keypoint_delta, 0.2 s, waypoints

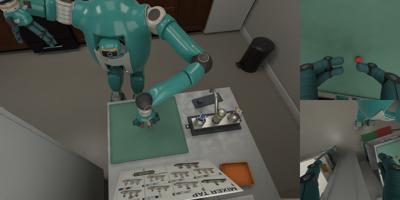R -484 488 572, 0 100 0, 99 0 -13, 126, tips 0 -75 146, 12 74 147, -12 74 147. L -28 828 343, 1 100 1, -96 2 -27, 25, tips 0 21 129, 12 -20 130, -12 -20 130. Base. Camera 877, -1 86 50, 100 1 0

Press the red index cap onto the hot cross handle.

R500500500 L476515500495500498504501500t500501500i500500500m500500500 B500500500
